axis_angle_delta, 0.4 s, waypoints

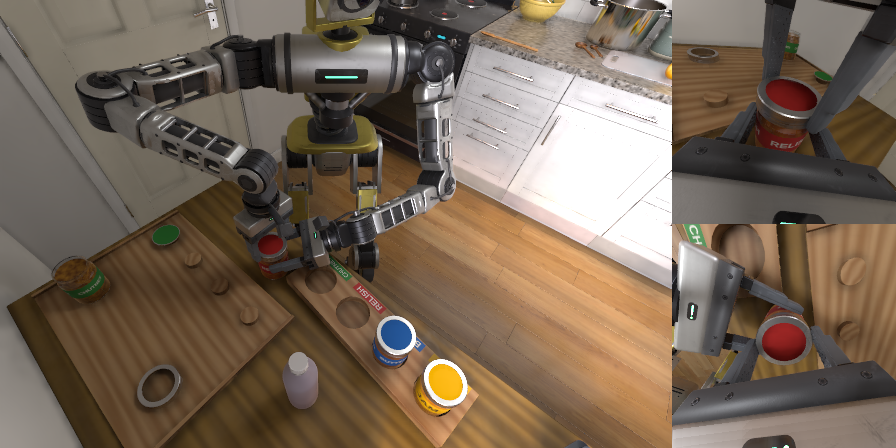R 392 -169 99, 0 0 -100, 72 -70 0, 73. L 391 -165 61, 10 -96 -27, -99 -11 0, 69. Base. Camera 828 -77 674, -65 8 -76, 7 100 4

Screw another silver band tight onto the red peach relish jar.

right position: -0.1 -0.1 -0.1; rotation: 0.00 0.01 -1.00 48.8; gripper: 6.6
left position: 0.0 0.0 0.0; rotation: -0.15 0.21 0.97 0.2; gripper: 5.9
base: 0.0 0.0 0.0
